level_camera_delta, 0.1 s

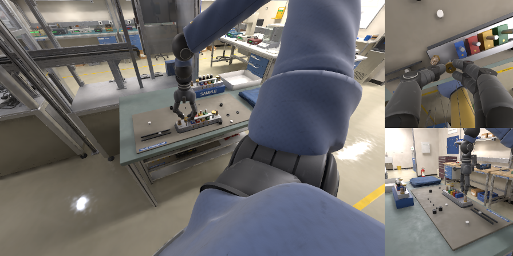R -39 479 587, 0 100 0, 100 0 -4, 14, tips 0 -18 176, 15 17 177, -15 19 177. Base. Head -48 44. Camera 586, 0 70 72, 100 0 0

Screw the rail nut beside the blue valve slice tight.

R500501501500549500497t500502500i500499500m500498499 B500500500 E500500
